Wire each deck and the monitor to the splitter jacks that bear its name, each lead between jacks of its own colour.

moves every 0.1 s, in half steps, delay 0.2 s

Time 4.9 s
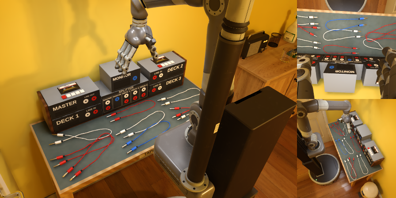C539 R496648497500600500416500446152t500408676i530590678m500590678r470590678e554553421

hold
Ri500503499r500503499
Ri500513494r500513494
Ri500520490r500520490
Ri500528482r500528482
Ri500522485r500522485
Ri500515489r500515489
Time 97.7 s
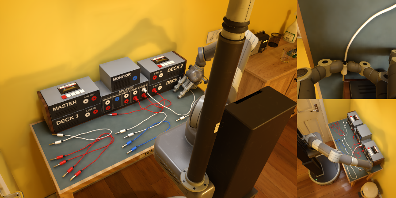C539 R577745580483598510417491445006t500481658i530607671m500511660r470595677e603619495

R503504497t500517490m500475482r500501499
R506502492t500518489m500473480
R511496485t500520488m500471479e512486487
R515486480r500499500e516480483
R515470478r500499500
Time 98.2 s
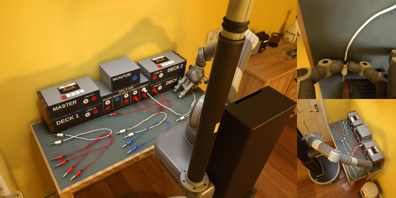C539 R578745579484598510417492445006t500482659i530607671m500511660r470595676e605618494

R505454476500498500500t500519488i500503498m500473480r500499501
R482448471496500505500t500515490i500502499m500477484r500497502
R456452465492500510500t500512493i500501499m500482489r500494503
R433466458488500514500i500502498r500497501
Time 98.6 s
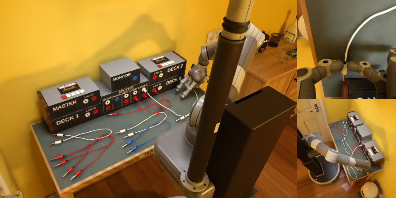C539 R579737574484598510418492444006t500482659i530603673m500511660r470594676e607609489

R416476451486502518500t500514491i500502498m500479486r500500499
R413482449486502518500t500516490i500499500m500477483r500503498
R413484449486500518500t500517489i500495502m500474481r500503499
R411490448485500520500t500519488i500494503m500472479r500503499
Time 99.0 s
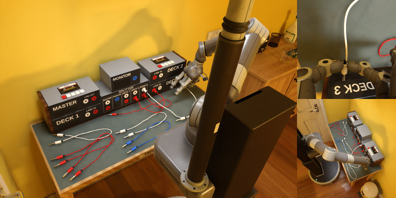C539 R563730564473596502419478446006t500482659i530605672m500511660r470591678e607605486

R415496450486500518500t500520487i500494503m500471478
R429510467489500515500i500494503
R446522484494500510500
R467524497
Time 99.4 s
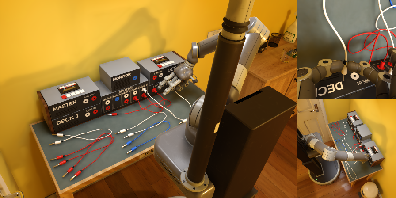C539 R544728553461592493422463449006t500482659i530599675m500511660r470594676e606606487

R481520503t500517489i500497501m500475481r500499501
R492510503t500513492i500495502m500479486r500495502
Rt500510494m500484490
R500500500i500498501r500498501
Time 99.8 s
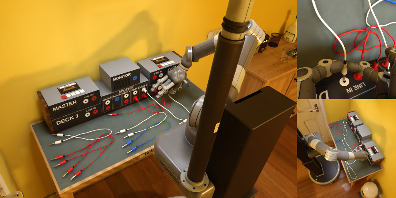C539 R538733552458590491423460450006t500482659i530594677m500511660r470594677e605610491

Ri500501499r500502499
hold
R497500503496500498500
R493498508494498498500i500502499r500502499
